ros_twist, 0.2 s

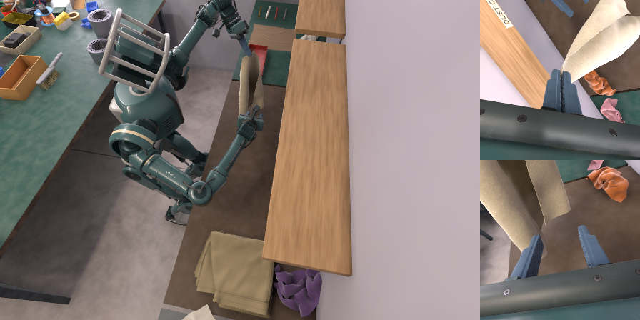R 469 112 992, 7 88 -47, 100 -7 0, 50. L 415 224 1240, 54 -26 -80, -42 74 -53, 2. Base. Camera 543 -713 1929, -9 52 -85, 99 17 0

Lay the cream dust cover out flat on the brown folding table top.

right_twist: {linear: {x: -0.013, y: 0.025, z: -0.001}, angular: {x: 0.11, y: 0.00, z: 0.20}}
right_gripper: {position: 0.040}
left_twist: {linear: {x: 0.000, y: 0.000, z: 0.000}, angular: {x: 0.00, y: 0.00, z: 0.00}}
left_gripper: {position: 0.004}
cmd_vel: {linear: {x: 0.000, y: 0.000}, angular: {z: 0.00}}
